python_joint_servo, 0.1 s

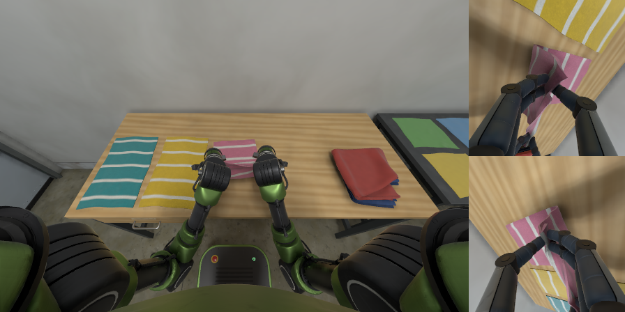R joints -26 -3 140 -31 -82 -150, 482 -114 949, 38 0 -93, -90 24 -37, 2, tips 0 -11 146, 12 8 147, -12 9 146. L joints -35 -1 139 -39 -87 -146, 465 72 956, 38 -1 -93, 90 25 37, 0, tips 0 9 146, 12 -5 147, -12 -8 148. Torso joints 538. Base. Head 0 54. Camera 105 0 1534, 58 0 -81, 0 -100 0
right.servo_j([-0.453, -0.044, 2.443, -0.546, -1.435, -2.624])
right.gripper.move(0.002)
right.move_thumb(0.000, -0.011, 0.146)
right.move_index(0.012, 0.008, 0.147)
right.move_middle(-0.012, 0.009, 0.146)
left.servo_j([-0.613, -0.013, 2.434, -0.677, -1.515, -2.541])
left.gripper.move(0.000)
left.move_thumb(0.000, 0.009, 0.146)
left.move_index(0.012, -0.005, 0.147)
left.move_middle(-0.012, -0.008, 0.148)
torso.move(0.538)
base.move(0.000, 0.000, 0.000)
head.move(0.001, 0.950)

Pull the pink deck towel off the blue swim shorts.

right.servo_j([-0.454, -0.051, 2.439, -0.548, -1.435, -2.623])
right.gripper.move(0.000)
right.move_thumb(0.000, 0.015, 0.132)
right.move_index(0.012, -0.011, 0.137)
right.move_middle(-0.012, -0.010, 0.138)
left.servo_j([-0.617, -0.018, 2.431, -0.679, -1.521, -2.540])
left.move_thumb(0.000, -0.018, 0.131)
left.move_index(0.012, 0.015, 0.137)
left.move_middle(-0.012, 0.013, 0.137)
head.move(-0.002, 0.950)
